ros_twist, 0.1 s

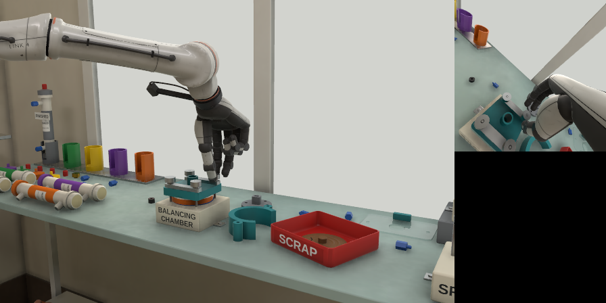R 578 -400 118, 1 0 -100, 100 3 1, 35, tips 17 39 176, 33 95 178, 9 96 178, -14 57 94, -30 55 84. Camera -391 -882 375, 89 41 -19, 42 -91 -1

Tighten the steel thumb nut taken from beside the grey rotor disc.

twist: {linear: {x: -0.001, y: -0.007, z: -0.002}, angular: {x: -0.04, y: -0.02, z: 1.14}}
gripper: {position: 0.037}
thumb: {thumb_x: 0.010, thumb_y: 0.011, thumb_z: 0.002}
index: {index_x: 0.000, index_y: 0.000, index_z: 0.000}
middle: {middle_x: 0.000, middle_y: 0.000, middle_z: 0.000}
ring: {ring_x: 0.000, ring_y: 0.000, ring_z: 0.000}
little: {little_x: 0.000, little_y: 0.000, little_z: 0.000}
